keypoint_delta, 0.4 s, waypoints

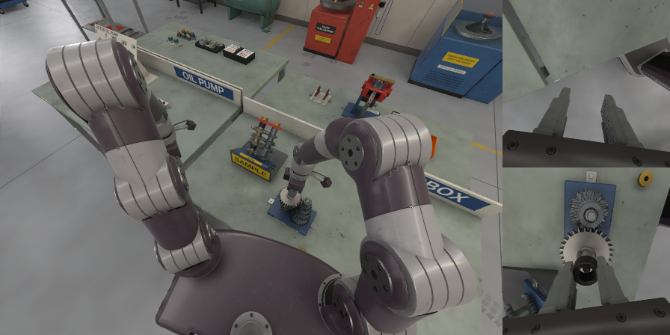R 156 663 337, 0 100 0, -31 0 -95, 30. L -264 580 407, 0 100 -1, 42 -1 -91, 44. Base. Camera 1683, 0 83 55, 100 0 0

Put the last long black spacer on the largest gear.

R500509499490500471509500528 L500500500500500500500500500 B500500500
